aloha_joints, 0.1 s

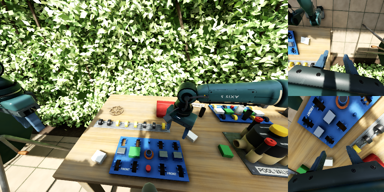R joints 107 38 -109 111 -81 77 -72, 417 -132 83, 1 0 -100, 61 79 1, 65. L joints 122 87 -100 117 102 -109 20, 331 403 193, -1 0 -100, 21 98 0, 49. Torso joints 290. Base. Camera 119 4 460, 85 4 -53, 5 -100 0
[2.132, 1.517, -1.750, 2.051, 1.782, -1.900, 0.354, 0.44, 1.860, 0.656, -1.900, 1.940, -1.414, 1.345, -1.257, 0.59, 0.290, 0.000, 0.000, 0.000]

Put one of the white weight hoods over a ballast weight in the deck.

[2.130, 1.519, -1.752, 2.053, 1.779, -1.897, 0.354, 0.44, 1.865, 0.763, -1.946, 1.915, -1.427, 1.348, -1.269, 0.59, 0.292, 0.000, 0.000, 0.000]
